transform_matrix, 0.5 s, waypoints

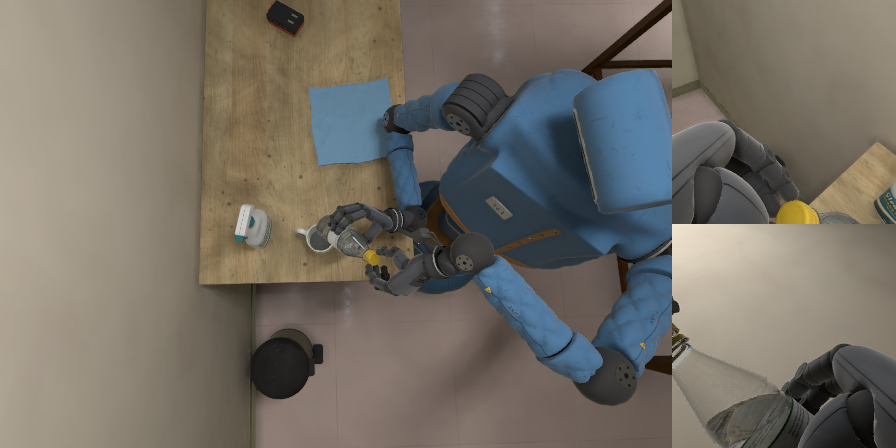R 415 -291 255, 97 -22 7, -20 -72 66, 48, tips 17 14 123, 26 78 125, 6 78 124, -15 79 121. L 418 -200 357, -4 -64 -76, -92 -28 28, 22, tips 17 -28 123, 25 -67 125, 6 -66 125, -14 -62 121. Camera 522 -244 1206, -13 -9 -99, -64 77 1
right matrix: 0.095 -0.204 0.974 0.415 0.660 -0.719 -0.215 -0.291 0.745 0.664 0.066 0.255; gripper: 0.048; thumb: 0.017 0.014 0.123; index: 0.026 0.078 0.125; middle: 0.006 0.078 0.124; ring: -0.015 0.079 0.121
left matrix: 0.392 -0.919 -0.041 0.418 -0.713 -0.275 -0.645 -0.200 0.581 0.282 -0.763 0.357; gripper: 0.022; thumb: 0.017 -0.028 0.123; index: 0.025 -0.067 0.125; middle: 0.006 -0.066 0.125; ring: -0.014 -0.062 0.121

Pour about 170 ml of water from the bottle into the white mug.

right matrix: 0.096 -0.205 0.974 0.415 0.658 -0.721 -0.217 -0.290 0.747 0.661 0.065 0.255; gripper: 0.034; thumb: 0.019 0.038 0.119; index: 0.027 0.067 0.123; middle: 0.006 0.071 0.122; ring: -0.017 0.076 0.121
left matrix: 0.389 -0.921 -0.035 0.419 -0.712 -0.277 -0.645 -0.197 0.584 0.276 -0.763 0.363; gripper: 0.000; thumb: 0.019 -0.051 0.116; index: 0.024 -0.052 0.121; middle: 0.006 -0.058 0.122; ring: -0.014 -0.059 0.121
